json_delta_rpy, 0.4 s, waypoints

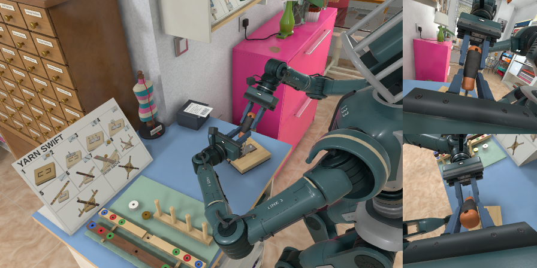R 418 75 217, 8 64 -77, 99 -10 2, 36. L 421 102 192, -9 -100 2, -100 9 0, 30. Base. Camera -50 834 909, 52 -57 -64, -77 -64 -6

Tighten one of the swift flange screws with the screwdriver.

{"right": {"position": {"x": -0.1, "y": 0.1, "z": 0.0}, "grip": 0.00}, "left": {"position": {"x": 0.0, "y": 0.0, "z": 0.2}, "grip": 0.45}, "base": {"forward": -0.1, "left": 0.0, "turn_left": 0.0}}
